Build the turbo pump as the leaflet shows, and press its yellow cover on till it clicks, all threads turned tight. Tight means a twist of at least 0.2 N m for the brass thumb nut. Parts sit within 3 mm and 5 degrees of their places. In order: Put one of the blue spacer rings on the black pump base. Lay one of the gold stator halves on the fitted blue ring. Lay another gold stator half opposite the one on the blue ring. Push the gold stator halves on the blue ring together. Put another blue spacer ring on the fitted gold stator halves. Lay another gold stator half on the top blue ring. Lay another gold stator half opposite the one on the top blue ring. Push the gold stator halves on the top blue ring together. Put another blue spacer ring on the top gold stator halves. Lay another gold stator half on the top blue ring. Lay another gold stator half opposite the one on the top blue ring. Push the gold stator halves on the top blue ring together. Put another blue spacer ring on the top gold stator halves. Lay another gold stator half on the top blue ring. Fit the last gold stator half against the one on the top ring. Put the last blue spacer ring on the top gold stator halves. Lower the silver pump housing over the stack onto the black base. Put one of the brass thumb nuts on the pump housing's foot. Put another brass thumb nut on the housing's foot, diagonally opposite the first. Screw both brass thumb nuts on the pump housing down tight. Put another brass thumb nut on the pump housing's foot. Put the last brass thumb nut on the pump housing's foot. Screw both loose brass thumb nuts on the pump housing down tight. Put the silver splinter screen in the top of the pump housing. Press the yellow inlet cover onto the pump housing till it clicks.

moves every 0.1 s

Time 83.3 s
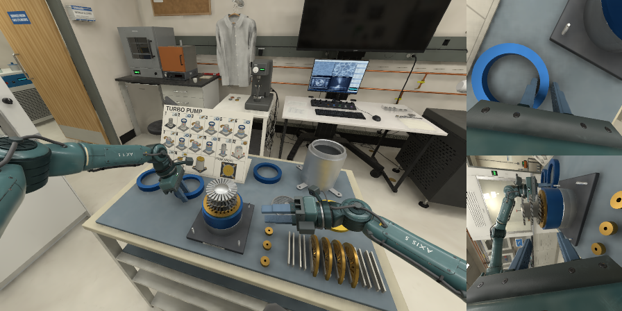C535 R519606325406528519532593520051e613583254 L455634368534594499497500400024e404548310 E511534

R466494470512499481500
R465493471510498484500
R470494475508498487500
R472495477507498487500
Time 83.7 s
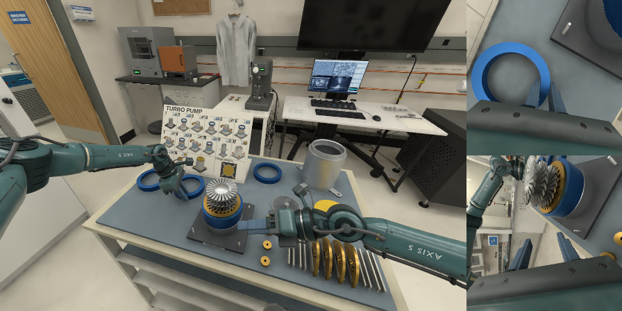C535 R505603313414546522551579535051e616569261 L455634368534594499497500400017e404548310 E511534

R471496478507497486500
R470497481508497486500
R467499486509497485500e471500531 L500495500
R465501493509497483500e458496538 L500488500
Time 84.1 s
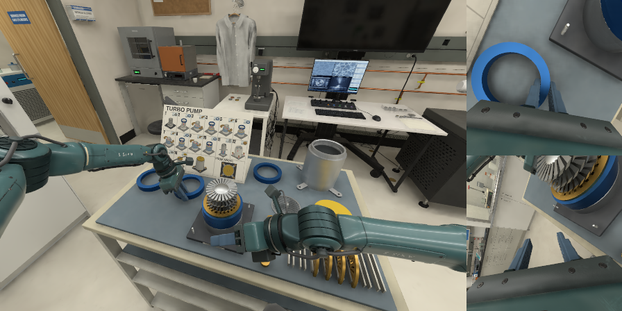C535 R491602305425561525565560547051e607565274 L455633368534594498497499400017e404548310 E511534

R462504501509496481500 L496482496501503500500
R461507510509495480500 L489480485501510501500
R461511519509495480500 L480485474501518501500
R461513527509494481500 L472493463500525502500
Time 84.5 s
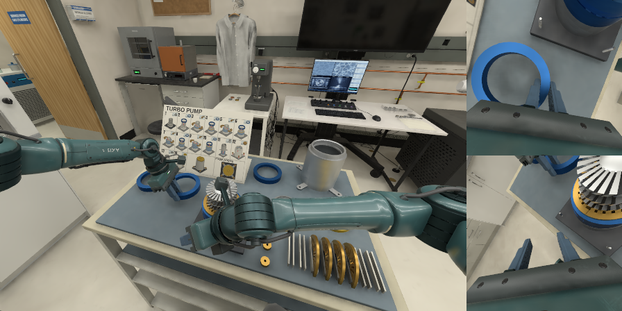C535 R473605312444577530575531559051e582560291 L449626359532595493477500403017e398544305 E511534

R465519529507493481500 L469499457500529501500
R470527528507493480500e440486512 L468500456499530500500e474496478
R478529523506494483500 L469501458499529499500e478498478
R487527516504495487500 L471503460499527499500e480501478
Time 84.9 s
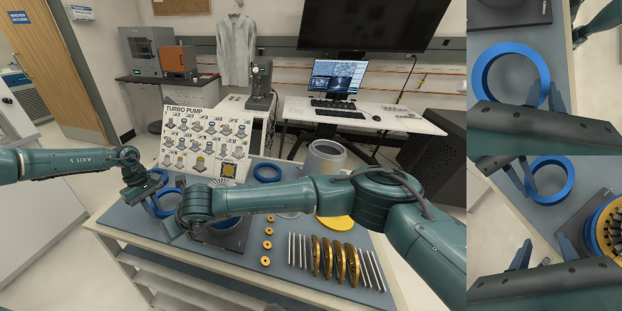C535 R462617323464587533573505568051e557554297 L435627340526594479437500422017e387542295 E511534

R494520509503497492500 L479507471499520499500e487502485
R498509503 L491513487499509499500
L498516497
L500514500500500500500
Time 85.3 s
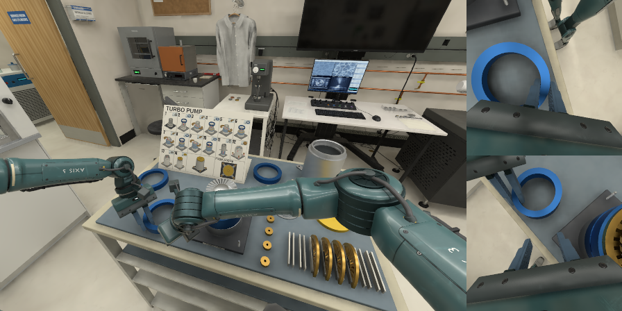C535 R461620324467588534572500569051e551555296 L431632335523594475428499431017e384544292 E511534

L500509500501500500513
hold
hold
hold
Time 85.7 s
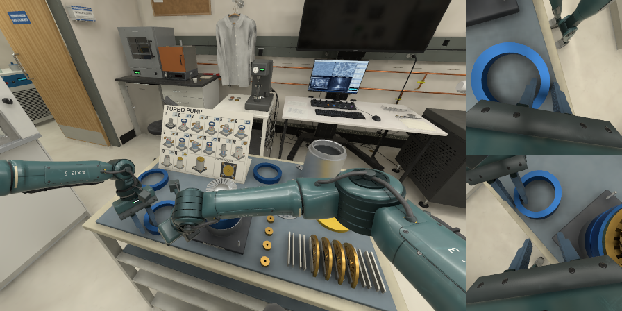C535 R461620324467588534572500569051e551555297 L431634335523594475428500431030e384545292 E511534

R497500503 L500497500
R492500509 L500491500
R486503514 L499484504499500499520
R481508518 L498478512498500498500
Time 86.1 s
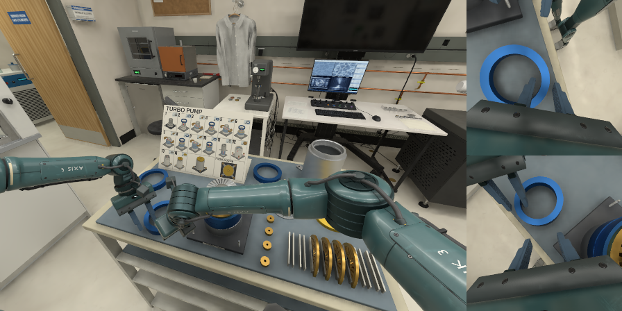C535 R456622329467588534572500569051e547556296 L430629336524594475428500431039e383544292 E511534

R484513517 L496479522497500498500
R492519509 L495484532496500497500
R498517503 L495494537495500496500
R500508501 L495504537496500495500
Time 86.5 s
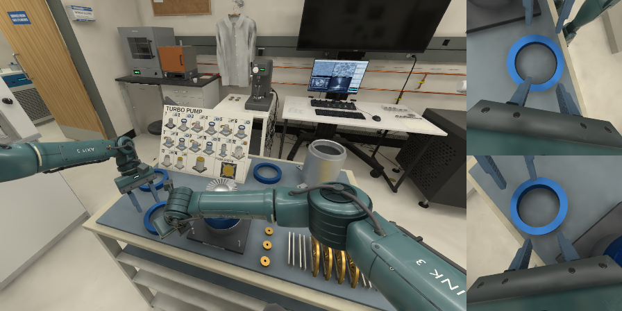C535 R453628332467588534572500569051e541561294 L428624351529590469428500431050e391545300 E511534

L496509530497500496500
L497509522498500498500
L498506512499500499500
L499503505
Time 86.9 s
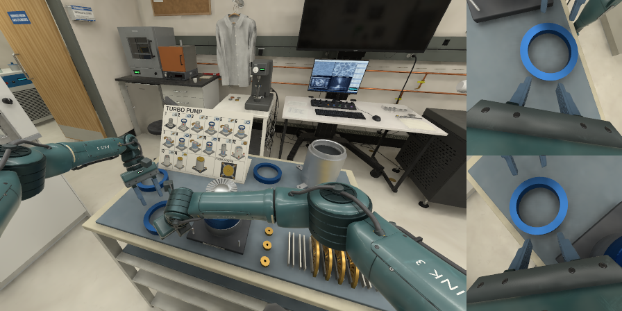C535 R453628332467588534572500569051e541561294 L427627359532588466427500431050e402551308 E511534

R500500500
L500500500
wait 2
R500503500 L500503500
R499507501 L500507500
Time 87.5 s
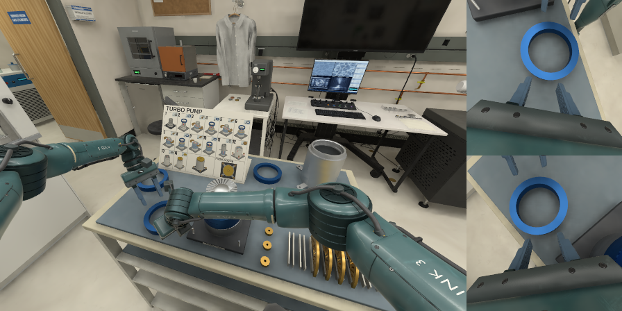C535 R453629332467588534572500569051e541561294 L427628359532588466428500431050e402551308 E511534

R498511501 L500511500
R498513501 L500513499
R498511501 L501512499
R498507502 L502508498
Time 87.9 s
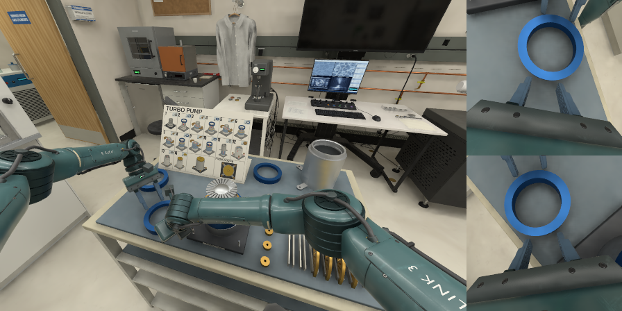C535 R452634333467588534572500569051e539564293 L427633359532588466428500431050e404554309 E511534

R497504504 L503504496e499497501
R495502505 L504501495
R494500505 L505500494
R494499507 L507501493
